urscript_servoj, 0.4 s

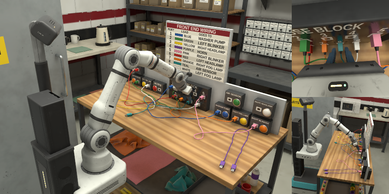R joints 5 24 98 8 24 -12, 716 -46 60, 56 1 -83, 1 -100 -1, 29. Torso joints 362. Base. Camera -522 -926 748, 64 65 -41, 71 -70 0
servoj([0.0903, 0.4262, 1.7060, 0.1444, 0.4248, -0.2105])
rq_move(188)
set_torso([0.362])
set_base([0.000, 0.000, 0.0000])

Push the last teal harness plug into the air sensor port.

servoj([0.1262, 0.2908, 1.7808, 0.3959, 0.5481, -0.6391])
set_base([0.000, 0.000, 0.0003])
